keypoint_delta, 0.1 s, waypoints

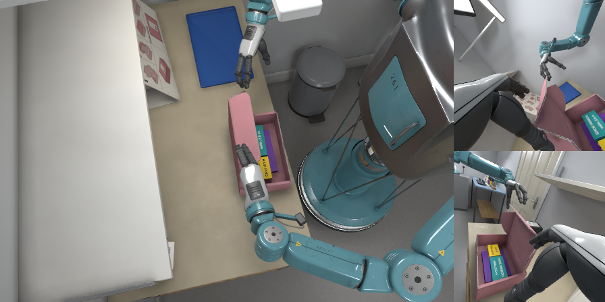R 66 899 585, 20 91 -37, -60 -19 -78, 96, tips 15 -12 123, 21 106 124, 4 106 126. L 35 876 281, -13 81 57, 28 58 -77, 96, tips 15 12 123, 21 -106 124, 4 -106 125. Base. Camera 1135, -2 94 35, 100 2 0

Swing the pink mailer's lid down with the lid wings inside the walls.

R472490492474512506518488486t500501501i500500500m500499500 L481510508520502487524514497t500500500i500500500m500500500 B500500500
